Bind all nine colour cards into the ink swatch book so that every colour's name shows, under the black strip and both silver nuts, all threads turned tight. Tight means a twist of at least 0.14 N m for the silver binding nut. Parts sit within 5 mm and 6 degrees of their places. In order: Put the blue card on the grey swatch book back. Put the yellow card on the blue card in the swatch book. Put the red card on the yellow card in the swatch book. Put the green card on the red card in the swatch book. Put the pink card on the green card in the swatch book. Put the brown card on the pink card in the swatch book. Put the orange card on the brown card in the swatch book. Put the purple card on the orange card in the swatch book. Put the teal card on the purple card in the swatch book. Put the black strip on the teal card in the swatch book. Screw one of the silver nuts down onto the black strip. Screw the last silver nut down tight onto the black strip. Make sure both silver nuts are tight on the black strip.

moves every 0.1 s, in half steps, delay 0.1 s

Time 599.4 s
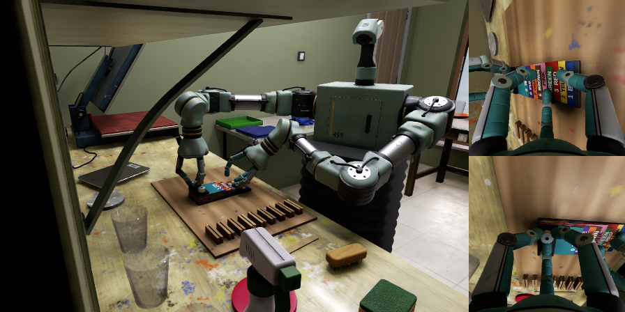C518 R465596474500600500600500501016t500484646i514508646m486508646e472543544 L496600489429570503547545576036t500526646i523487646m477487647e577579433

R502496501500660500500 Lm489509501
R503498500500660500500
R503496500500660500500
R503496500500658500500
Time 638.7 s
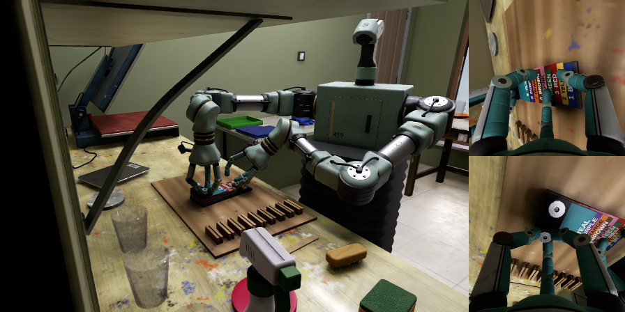C518 R475597461500600500589500545013t500481645i511507645m492507645e473541531 L496600489428570503547545576037t500526646i523487646m477486647e577579433

R500496500500522500500m526481476 Lt500508502m486504502
R500496500500524500500
R500496500500524500500
R503496500500524500500i468484475m525480477
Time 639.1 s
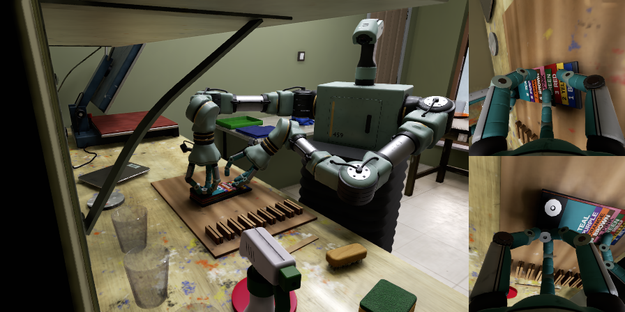C518 R475597461500600500594500533013t500481645i512506645m493507644e473542531 L496600489428570503547545576037t500526646i523487646m477486647e577579433

R503496500500522500500
R503496500500522500500
Ri467486474m523479477 Lm486505501
R502496501500510500500
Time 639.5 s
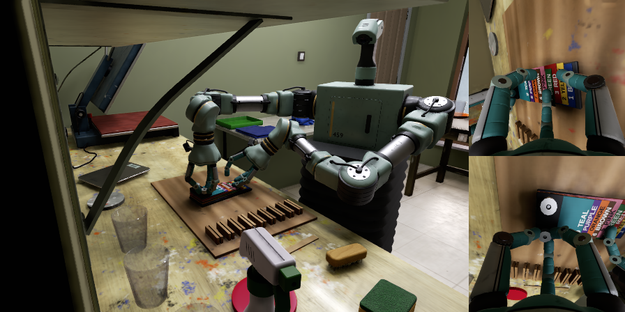C518 R475597461500600500598500522013t500481645i513505645m494508644e473542531 L496600489428570503547545576037t500526646i523487646m477486647e577579433

Ri466487474m521478478
hold
Lm487505502
hold
R503496500500496500500t500513494i481493489m512489491
R503496500500488500500t500501500i499500500m501500500
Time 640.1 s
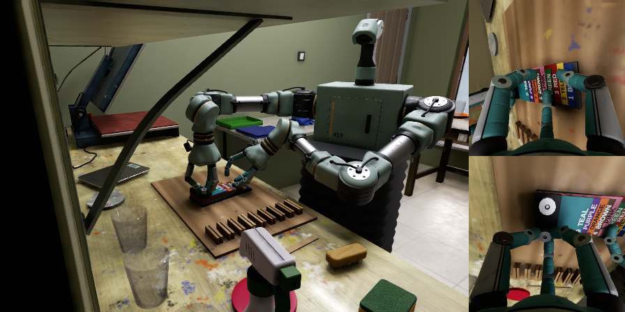C518 R475597461500600500598500520013t500481645i513505645m494508644e473542531 L496600489429570503547545576037t500526646i523487646m476486646e577579433

R503498500499480502500t500499500i501501500m499501500 L501518498
R502498501499474502500t500498500i502501500m498501500 Lt500507503
R502498501500472500500t500498499m498501499 Lm488505503
R502498501500474500500 Lm488506503
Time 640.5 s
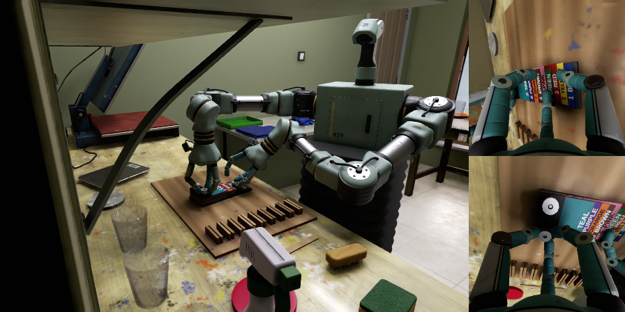C518 R475597461500600500595500530018t500478645i516506646m492509645e473542531 L496600489429570503547545576037t500526646i523487646m476486646e577579433

R501498498500478500500t500499500i501501500 L501504496
R501498498500482500500 L502480494t500508502
R501498498500486500500 L512454484
R503498500500490500500t500502500 L525426469
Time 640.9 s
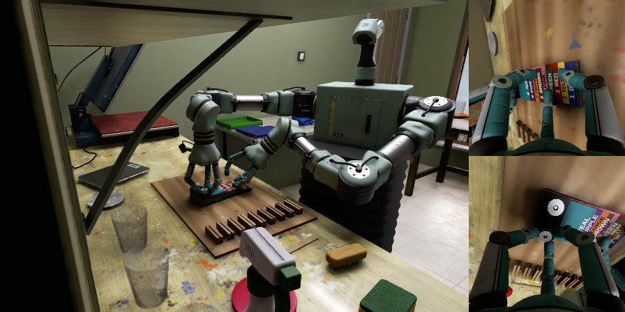C518 R475597461500600500591500542021t500476645i516507646m491510644e473541531 L496599489429571502547545576040t500530648i523487646m474490648e576579433

R504486501t500504500 L538416458t500497499m497499500
R506466502500496500500i501498500 L539424457t500494498m508496498
R499438504 L533446465m511495497
R491412513t500502499 L520468480m509496498
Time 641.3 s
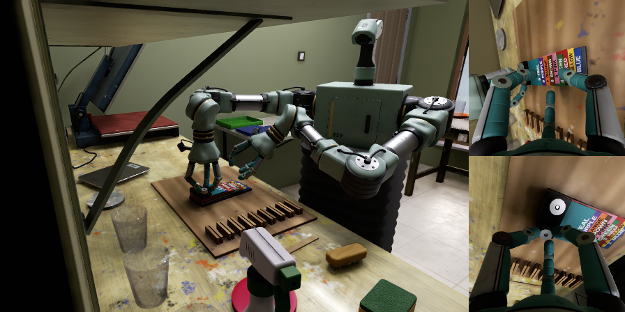C518 R475594461500600500589500545019t500479645i517507646m491510644e473540531 L501588483429571502547545576042t500529647i523487646m470489648e577571427

R477400521t500499500i503503500m493502501
R467400531t500498501i503504501m491502502 Lt500499500
R465412531t500497502i503504501m491502502
R469428529i501503500
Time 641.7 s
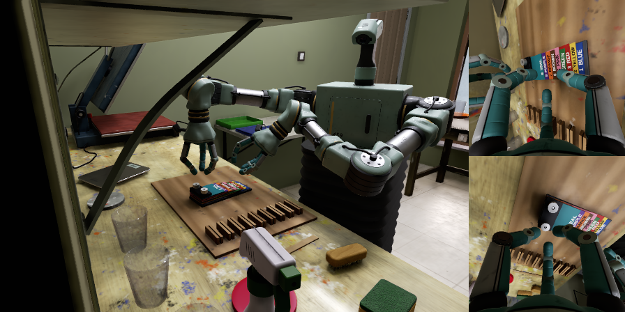C518 R471580464500600500589500545025t500479646i519509646m485511645e474532533 L502585481429571502547545576037t500527647i523487646m477486647e578568424

R480448520t500498500m497500501
Rt500499500i500501500m498500501
R499484504
Rm499500500
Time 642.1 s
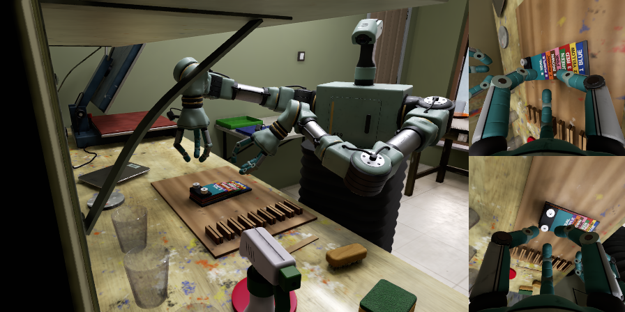C518 R467572467500600500589500545030t500477646i520511646m480512647e475526536 L502585481429571502547545576037t500526647i523487646m477486647e578568424

hold
hold
hold
hold
